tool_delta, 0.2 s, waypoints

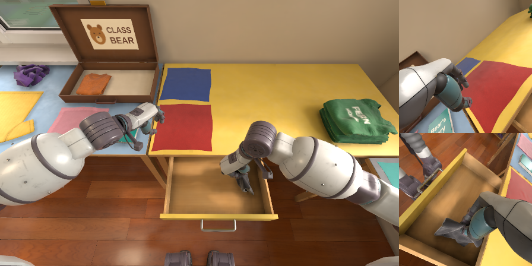R 164 673 222, 42 91 0, -91 42 0, 0, tips 21 43 153, 30 60 154, 8 59 153. L -178 567 393, 11 96 24, -39 26 -88, 30, tips 21 -33 153, 30 -83 155, 6 -83 154. Base. Head 0 58. Camera 1410, 0 85 53, 100 0 0

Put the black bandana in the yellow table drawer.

R495527510508499500500t505534486i497478489m500493496 L500500500500500500499t500500500m500499500 B500501500 E500498
